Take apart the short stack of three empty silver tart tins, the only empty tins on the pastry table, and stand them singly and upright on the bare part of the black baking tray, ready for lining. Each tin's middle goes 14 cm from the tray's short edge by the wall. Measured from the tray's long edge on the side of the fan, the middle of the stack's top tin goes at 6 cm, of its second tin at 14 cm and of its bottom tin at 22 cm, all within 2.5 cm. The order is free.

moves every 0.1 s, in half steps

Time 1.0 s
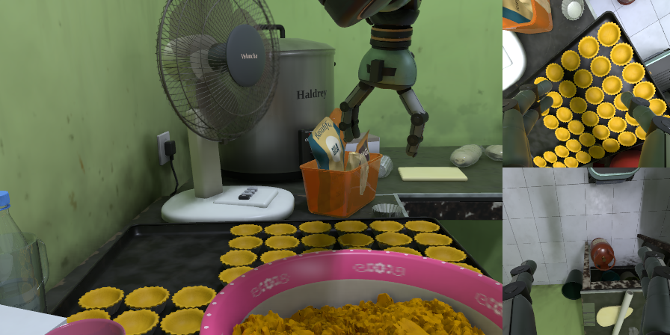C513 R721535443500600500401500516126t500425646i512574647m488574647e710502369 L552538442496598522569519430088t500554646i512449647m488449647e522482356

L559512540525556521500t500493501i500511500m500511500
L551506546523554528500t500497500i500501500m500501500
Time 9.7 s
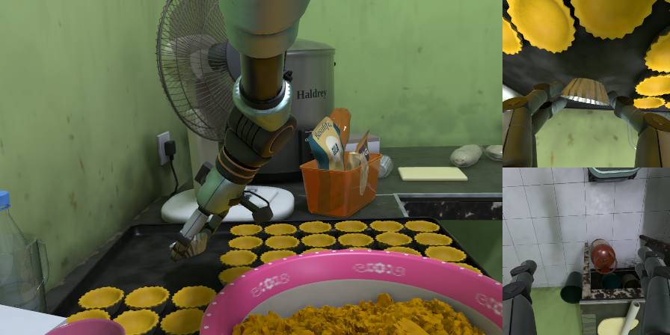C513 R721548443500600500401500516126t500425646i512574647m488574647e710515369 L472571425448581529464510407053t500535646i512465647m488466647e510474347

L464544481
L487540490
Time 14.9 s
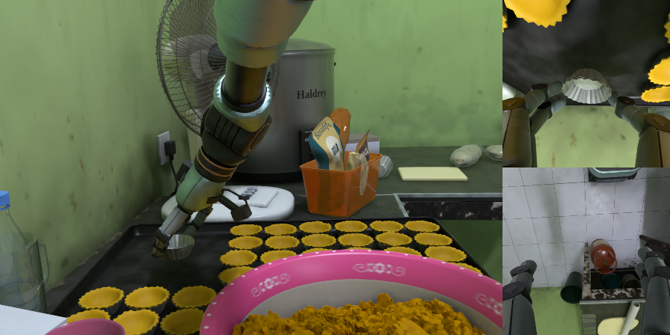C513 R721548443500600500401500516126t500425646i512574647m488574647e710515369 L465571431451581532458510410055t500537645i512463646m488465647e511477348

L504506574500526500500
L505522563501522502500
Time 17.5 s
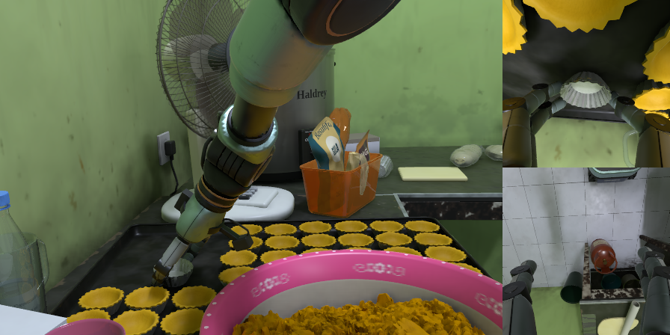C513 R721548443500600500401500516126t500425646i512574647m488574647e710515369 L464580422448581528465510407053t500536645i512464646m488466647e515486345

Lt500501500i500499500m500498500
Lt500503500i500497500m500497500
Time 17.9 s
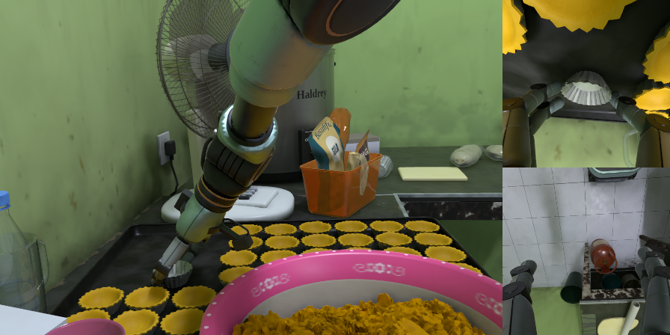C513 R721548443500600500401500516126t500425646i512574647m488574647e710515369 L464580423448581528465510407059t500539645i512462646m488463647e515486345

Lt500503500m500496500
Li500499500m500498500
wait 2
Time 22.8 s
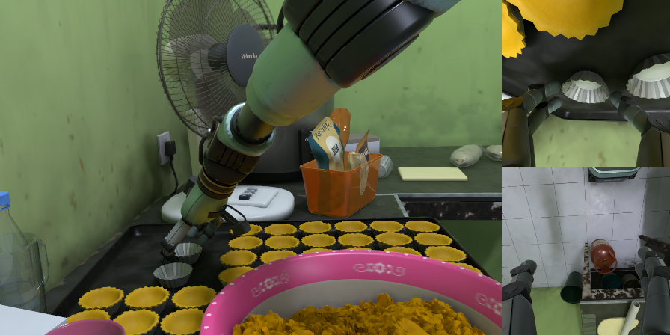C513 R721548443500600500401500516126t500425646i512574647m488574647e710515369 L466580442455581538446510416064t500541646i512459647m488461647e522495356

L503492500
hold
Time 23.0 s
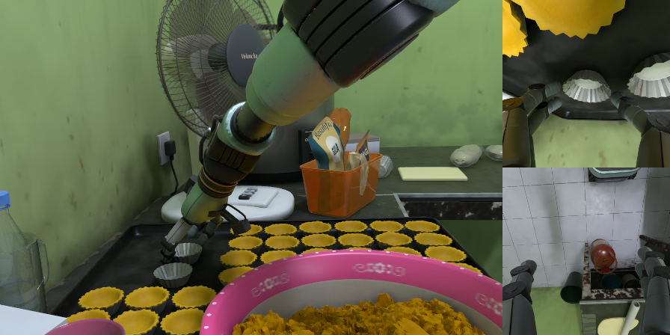C513 R721548443500600500401500516126t500425646i512574647m488574647e710515369 L466580442455581538446510416064t500541646i512460647m488460647e522495356

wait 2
Lt500495500i500505500m500505500
hold
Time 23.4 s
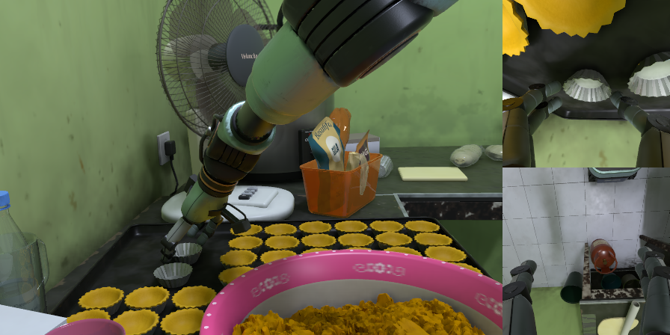C513 R721548443500600500401500516126t500425646i512574647m488574647e710515369 L466579443455581538446510416064t500541646i512460647m488460647e522494356

Lt500495500i500505500m500505500
Li500502500m500502500
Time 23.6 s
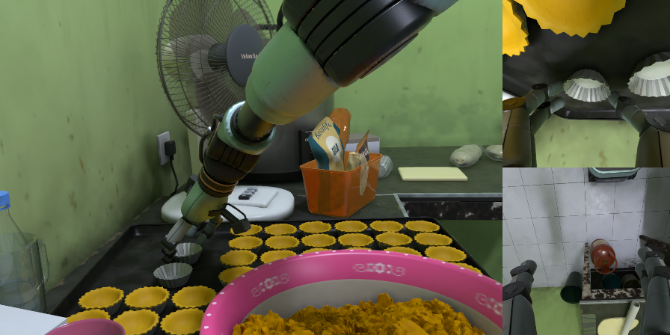C513 R721548443500600500401500516126t500425646i512574647m488574647e710515369 L466579442455581538446510416056t500537646i512463647m488465647e522494356

hold
Lt500497500i500503500m500501500
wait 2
L502480499t500498499m500501499
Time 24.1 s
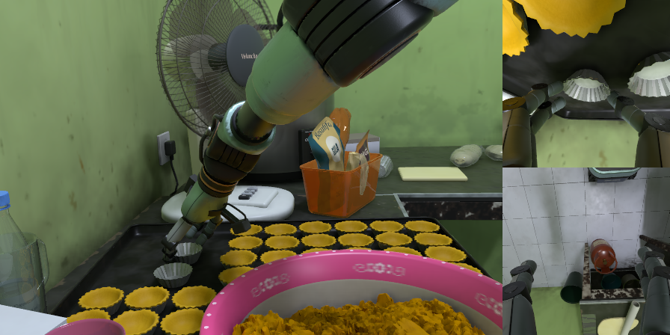C513 R721548443500600500401500516126t500425646i512574647m488574647e710515369 L466579443455581538446510416055t500536646i512463647m488465647e522494356

L501464502
L502454522500504500500
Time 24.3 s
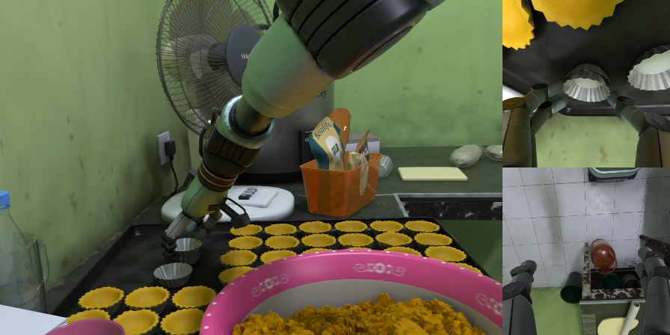C513 R721548443500600500401500516126t500425646i512574647m488574647e710515369 L466576443455581539446510416054t500536645i512463647m488466646e520492355

L504454546500506500500
L505472573500510500500
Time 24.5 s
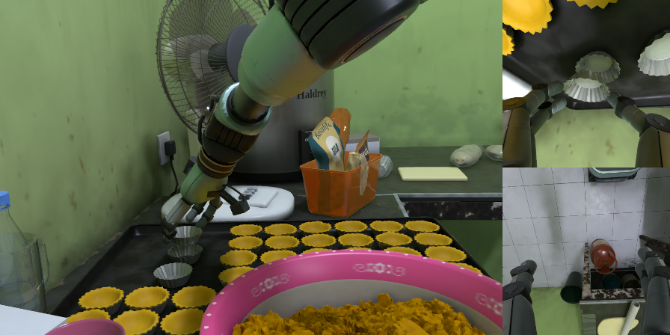C513 R721548443500600500401500516126t500425646i512574647m488574647e710515369 L466571448456581540444510418054t500536645i512463647m488467646e519491357

L506498586500514500500
L507524569500512500500
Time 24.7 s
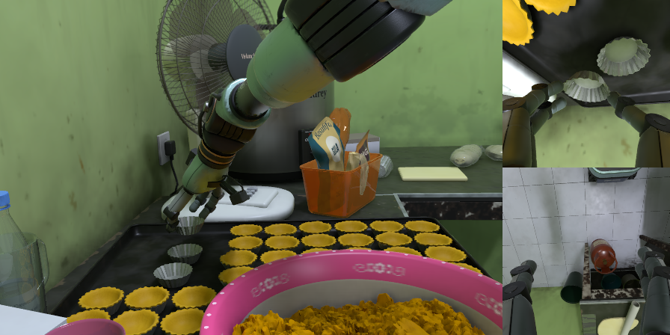C513 R721548443500600500401500516126t500425646i512574647m488574647e710515369 L467571457458581541440510420054t500536645i512463647m488466646e524495366

L506540539
L504540512
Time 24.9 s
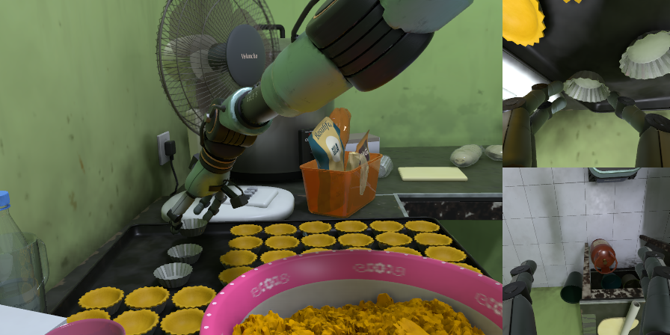C513 R721548444500600500401500516126t500425646i512574647m488574647e710515369 L467574461460581542439510422054t500536645i512463647m488466646e530497374

L503526500
L502510496
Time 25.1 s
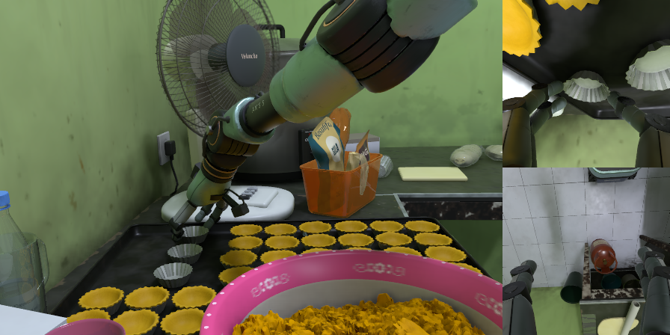C513 R721548443500600500401500516126t500425646i512574647m488574647e710515369 L467579463460581542438510422054t500536645i512463647m488466646e532498378

hold
hold
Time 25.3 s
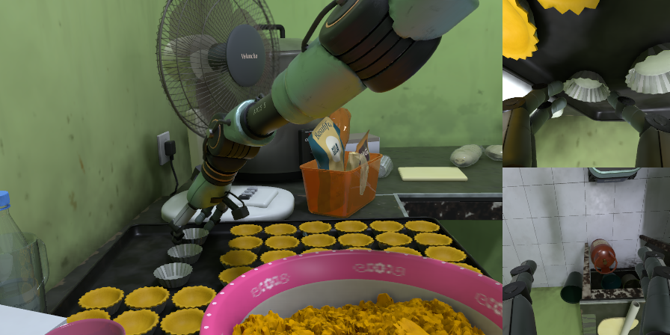C513 R721548443500600500401500516126t500425646i512574647m488574647e710515369 L467580462459581543438510422054t500536645i512463647m488466646e533498379

hold
Lt500499500i500502500
Lt500499500i500501500
L502496496t500501500i500499500m500499500
Lt500503500i500497500m500497500
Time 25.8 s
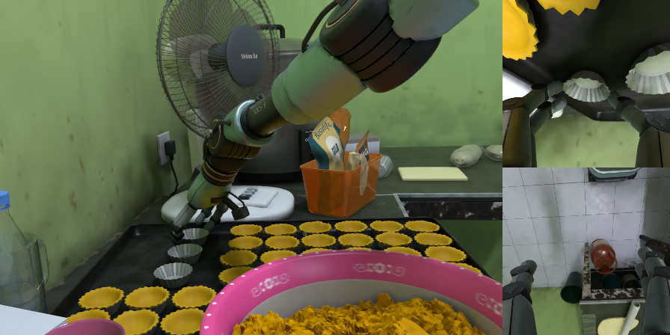C513 R721548443500600500401500516126t500425646i512574647m488574647e710515369 L467580462459581542438510422056t500537645i512462647m488466646e533498379

Lt500504500i500496500m500495500
Lt500504500i500496500m500495500
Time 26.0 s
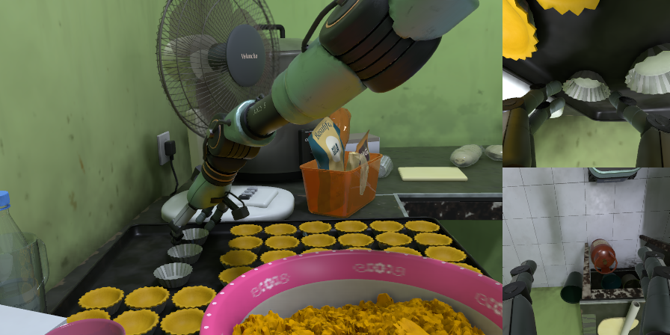C513 R721548443500600500401500516126t500425646i512574647m488574647e710515369 L467580462459581542438510422060t500539645i512460647m488463646e533498379

Lt500503500i500498500m500495500
Lt500502500
L502490496
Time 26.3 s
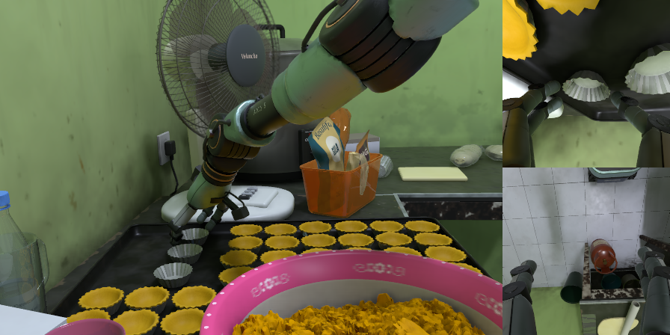C513 R721548443500600500401500516126t500425646i512574647m488574647e710515369 L467580462459581542438510422064t500541645i512459647m488460646e533498379

L500476497
L502458496
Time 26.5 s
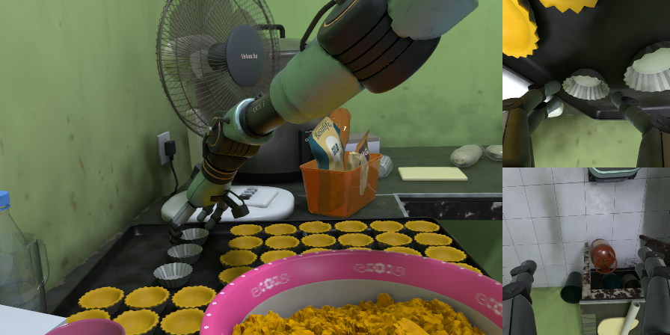C513 R721548443500600500401500516126t500425646i512574647m488574647e710515369 L467579462459581542439510422065t500542645i512459647m488460646e532498377

L505436491
L510422481
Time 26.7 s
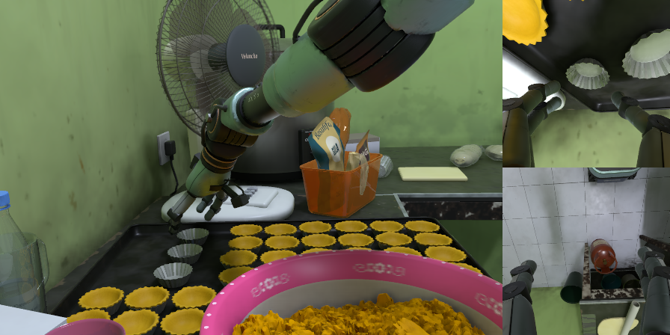C513 R721548443500600500401500516126t500425646i512574647m488574647e710515369 L467572462459581542439510422065t500542645i512459647m488460646e528496372

L517414468
L523418458
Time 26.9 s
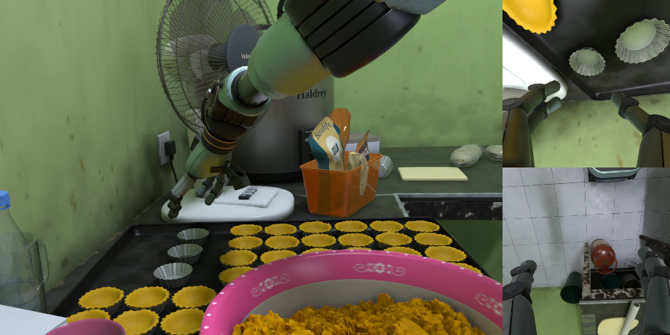C513 R721548443500600500401500516126t500425646i512574647m488574647e710515369 L469564459459581542439510422065t500542645i512459647m488460646e521491363

R502498499 L524428457
L521442462
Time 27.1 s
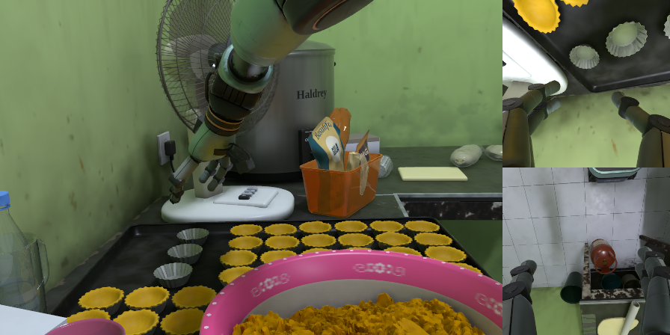C513 R721548443500600500401500516126t500425646i512574647m488574647e710515369 L471556454459581542438510422065t500542645i512459647m488460646e513480357

L518456472
R502500499 L515468480
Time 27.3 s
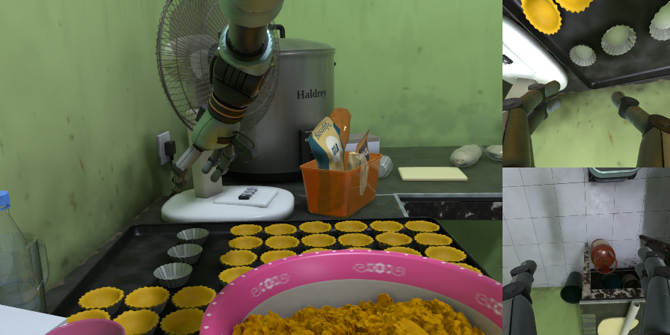C513 R721548443500600500401500516126t500425646i512574647m488574647e710515369 L473552451459581543438510422065t500542645i512459647m488460646e509468356

L510482490
L505492493
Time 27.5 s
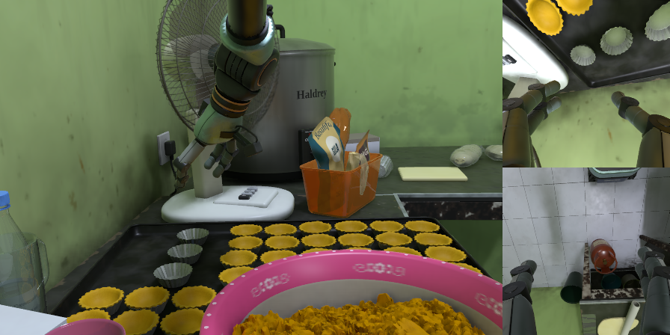C513 R721548443500600500401500516126t500425646i512574647m488574647e710515369 L474550451459581543438510422065t500542645i512459647m488460646e507460358

hold
hold
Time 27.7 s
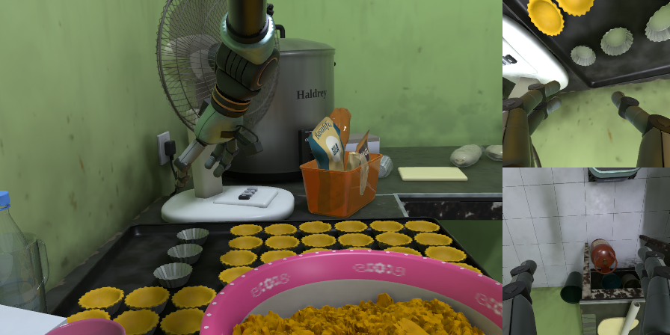C513 R721548444500600500401500516126t500425646i512574647m488574647e710515369 L474550451459581542438510422065t500542645i512459647m488460646e507459359

hold
L502496496
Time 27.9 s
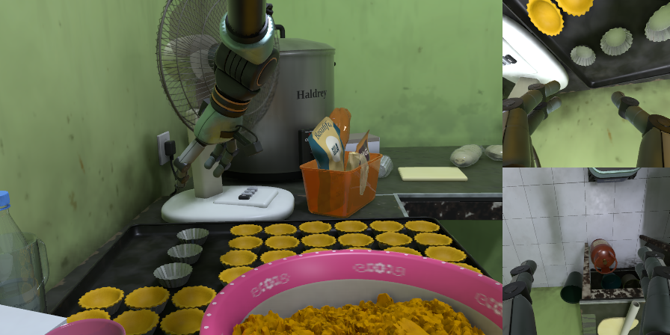C513 R721548443500600500401500516126t500425646i512574647m488574647e710515369 L474550450459581542438510422065t500542645i512459647m488460646e507459359

hold
hold
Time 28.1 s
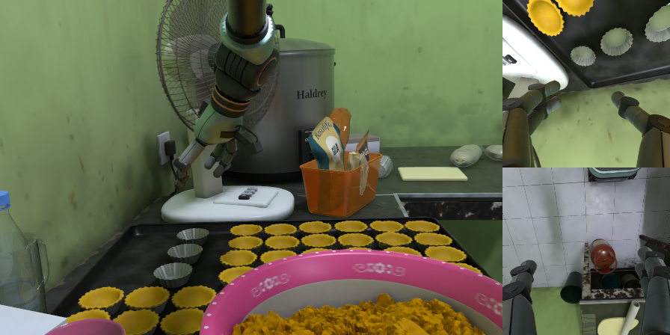C513 R721548443500600500401500516126t500425646i512574647m488574647e710515369 L474550450459581542438510422065t500542645i512459647m488460646e507460359

hold
hold
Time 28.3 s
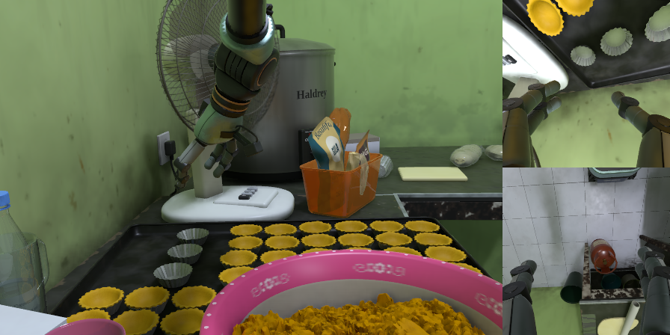C513 R721548443500600500401500516126t500425646i512574647m488574647e710515369 L474550450459581542438510422065t500542645i512459647m488460646e507460359

hold
hold
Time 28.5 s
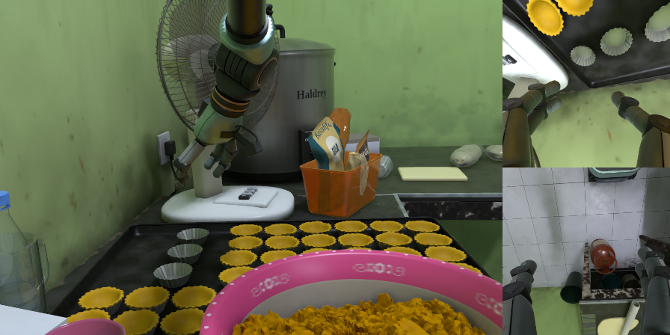C513 R721548443500600500401500516126t500425646i512574647m488574647e710515369 L474550450459581542438510422065t500542645i512459647m488460646e507460359

hold
hold
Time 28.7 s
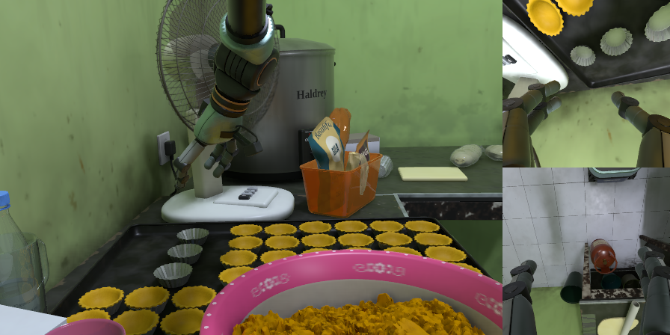C513 R721548443500600500401500516126t500425646i512574647m488574647e710515369 L474550450459581542438510422065t500542645i512459647m488460646e507460359

hold
hold
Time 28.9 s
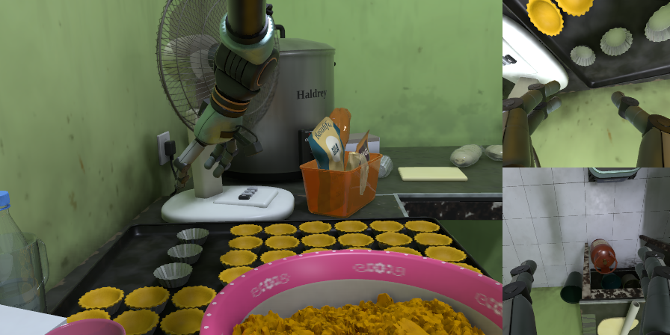C513 R721548443500600500401500516126t500425646i512574647m488574647e710515369 L474550450459581542438510422065t500542645i512459647m488460646e507460359

done
